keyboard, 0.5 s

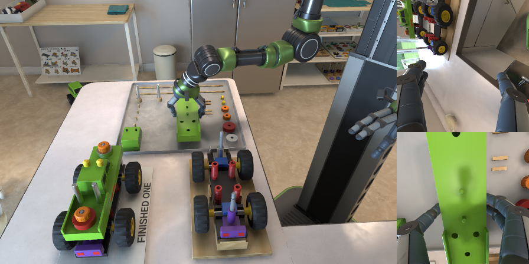R -44 595 851, -1 99 17, 100 0 7, 73, tips 0 -45 145, 12 46 147, -12 45 147. L 426 467 533, -66 72 -23, 68 69 23, 126, tips 0 75 145, 12 -74 147, -12 -74 147. Base. Camera 1567, 0 63 78, 100 0 0

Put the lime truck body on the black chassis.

R> d11 r108 s30 e3 x15
